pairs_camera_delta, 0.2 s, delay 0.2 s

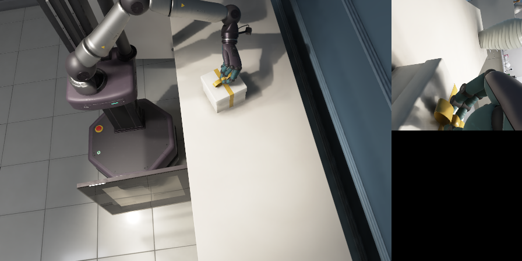R 114 -202 1328, -39 69 61, 48 72 -51, 11, tips 15 31 124, 23 57 125, 6 57 125, -10 43 56, -22 41 51. Camera 1706, -9 -45 -89

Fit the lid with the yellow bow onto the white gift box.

position x=+0 y=+0 z=+0 grip=+20 thumb thumb_x=+0 thumb_y=-12 thumb_z=+0 index index_x=+0 index_y=+12 index_z=+1 middle middle_x=+0 middle_y=+14 middle_z=+0 ring ring_x=+0 ring_y=-1 ring_z=+2 little little_x=+1 little_y=-1 little_z=+1
